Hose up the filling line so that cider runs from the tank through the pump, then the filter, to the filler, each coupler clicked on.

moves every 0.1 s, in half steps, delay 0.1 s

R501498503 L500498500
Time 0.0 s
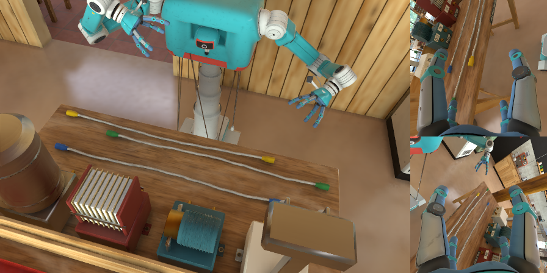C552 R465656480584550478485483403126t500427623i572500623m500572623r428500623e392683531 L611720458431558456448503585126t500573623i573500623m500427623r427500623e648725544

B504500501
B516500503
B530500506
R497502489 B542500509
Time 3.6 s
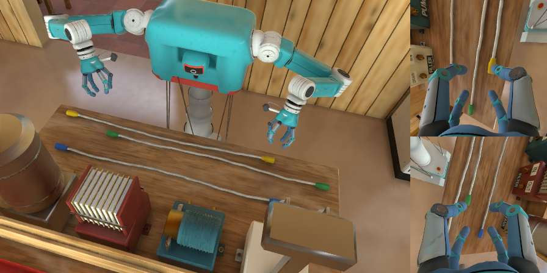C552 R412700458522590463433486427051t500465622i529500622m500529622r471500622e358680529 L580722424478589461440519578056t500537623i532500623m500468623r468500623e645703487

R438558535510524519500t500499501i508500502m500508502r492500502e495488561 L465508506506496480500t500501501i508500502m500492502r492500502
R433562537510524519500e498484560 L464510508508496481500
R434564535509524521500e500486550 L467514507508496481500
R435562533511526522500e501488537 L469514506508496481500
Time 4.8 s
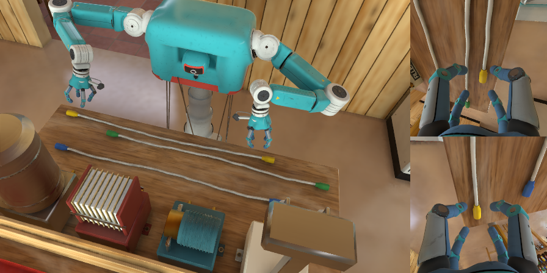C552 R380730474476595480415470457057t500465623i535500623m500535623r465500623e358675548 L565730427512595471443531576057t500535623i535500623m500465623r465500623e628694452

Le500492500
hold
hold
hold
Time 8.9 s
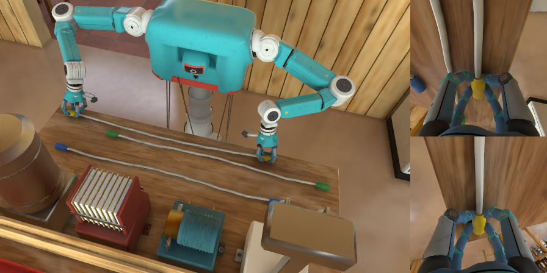C552 R369750473477595479417469454025t500485621i517500622m500522623r479500623e359683552 L576751423512595471447531579024t500515622i517500621m500478623r479500622e637694464

R507464499500492500500m500451444 L495466502500518500500
R518446492498486499500 L487448500500526500500
R534444482498480499500 L480446494500528500500
R549450467498474499500 L474450484499530497500
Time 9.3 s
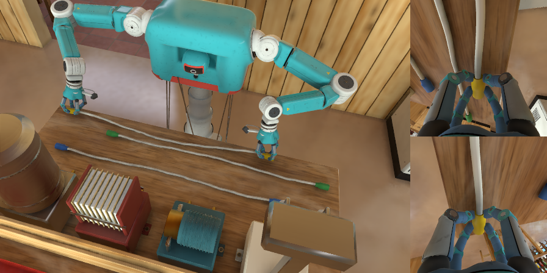C552 R371744473478595477420469449024t500485621i517500622m500522623r479500623e358679552 L575745423509595470456531584024t500515622i517500621m500478623r479500622e638690464

R565464451500468500500 L471462478499532497500
R577472441500464500500 L467468473501534498500
R582474439497464501500 L462472469501536498500
R582476439496464500500 L461474468499536497500
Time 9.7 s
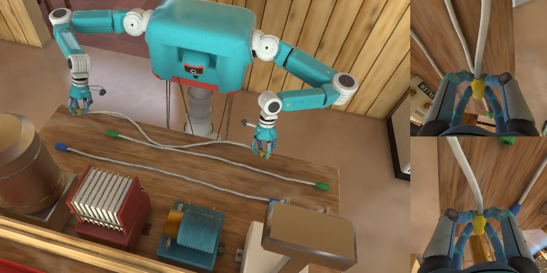C552 R384735463484595472434469432024t500485621i517500622m500522623r479500623e358686541 L568737419502595469478531592024t500515622i517500621m500478623r479500622e635687459

R581476437497464501500 L462474466498536499500
R582478435497464501500 L461474463498536499500
R584480436497464501500 L461478463501536498500
R583484438498462499500 L460482465501534498500
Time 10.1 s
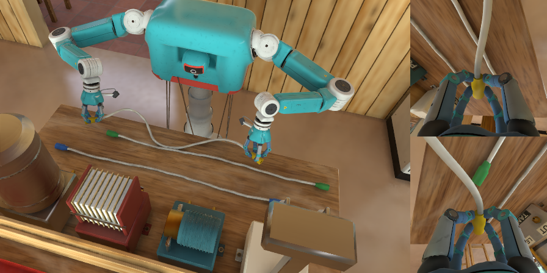C552 R400731450490594468452467419024t500485621i517500622m500522623r479500623e362695521 L560732412496595468501532595024t500515622i517500621m500478623r479500622e629688452

R583488438498462499500 L459486467499534497500
R583492438497464501500 L459490467498536499500
R583496438496464500500 L458494464498536499500
R583498438496464500500 L459498462499536497500
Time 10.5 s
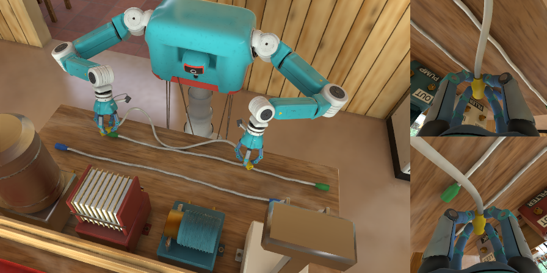C552 R420729434501594465480466408024t500485621i517500622m500522623r479500623e370699502 L550729403488595471530531590024t500515622i517500621m500478623r479500622e622689445

R580502439497464501500 L458500464499536497500
R583506438497464501500 L456504463501536498500
R583508438497464501500 L456510463501536498500
R581508437497464501500 L458512464498536499500
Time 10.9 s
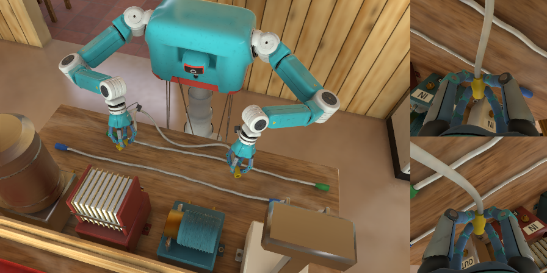C552 R439730420511593465506464407024t500485621i517500622m500522623r479500623e383700486 L540730395482595476553530579024t500515622i517500621m500478623r479500622e614691439

R581510437497464501500 L458512464498536499500
R579510440496464500500 L462510464499534497500
R569510444496466500500 L467512469499530497500
R551512450497474501500 L472512472498524499500
